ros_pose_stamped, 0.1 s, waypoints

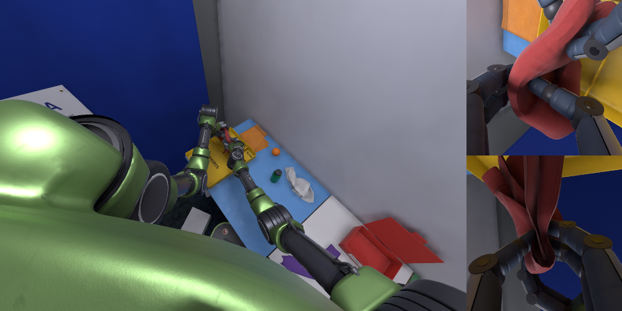R 587 295 209, 46 73 -50, -84 54 0, 3, tips 0 -13 147, 12 6 148, -12 7 148. L 623 340 224, 55 -21 -81, -76 28 -59, 3, tips 0 -8 140, 12 -27 146, -12 -29 146. Base. Camera 95 30 1001, 45 21 -87, 42 -91 0
right_pose: {position: {x: 0.5875, y: 0.2946, z: 0.2089}, orientation: {x: -0.416, y: 0.761, z: 0.240, w: 0.436}}
right_gripper: {position: 0.0025}
right_thumb: {thumb_x: 0.0000, thumb_y: -0.0129, thumb_z: 0.1470}
right_index: {index_x: 0.0115, index_y: 0.0064, index_z: 0.1477}
right_middle: {middle_x: -0.0115, middle_y: 0.0072, middle_z: 0.1478}
left_pose: {position: {x: 0.6225, y: 0.3399, z: 0.2238}, orientation: {x: -0.541, y: 0.782, z: -0.256, w: 0.176}}
left_gripper: {position: 0.0028}
left_thumb: {thumb_x: 0.0000, thumb_y: -0.0083, thumb_z: 0.1397}
left_index: {index_x: 0.0115, index_y: -0.0275, index_z: 0.1460}
left_middle: {middle_x: -0.0115, middle_y: -0.0289, middle_z: 0.1459}
base: {forward: 0.0000, left: 0.0000, turn_left: 0.000}

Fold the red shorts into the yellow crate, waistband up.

right_pose: {position: {x: 0.5822, y: 0.2911, z: 0.2125}, orientation: {x: -0.434, y: 0.767, z: 0.231, w: 0.412}}
right_gripper: {position: 0.0000}
right_thumb: {thumb_x: 0.0000, thumb_y: 0.0155, thumb_z: 0.1315}
right_index: {index_x: 0.0115, index_y: -0.0146, index_z: 0.1363}
right_middle: {middle_x: -0.0115, middle_y: -0.0139, middle_z: 0.1368}
left_pose: {position: {x: 0.6139, y: 0.3408, z: 0.2234}, orientation: {x: -0.527, y: 0.789, z: -0.263, w: 0.174}}
left_gripper: {position: 0.0000}
left_thumb: {thumb_x: 0.0000, thumb_y: -0.0196, thumb_z: 0.1324}
left_index: {index_x: 0.0115, index_y: -0.0111, index_z: 0.1412}
left_middle: {middle_x: -0.0115, middle_y: -0.0142, middle_z: 0.1422}
base: {forward: -0.0001, left: 0.0000, turn_left: 0.000}
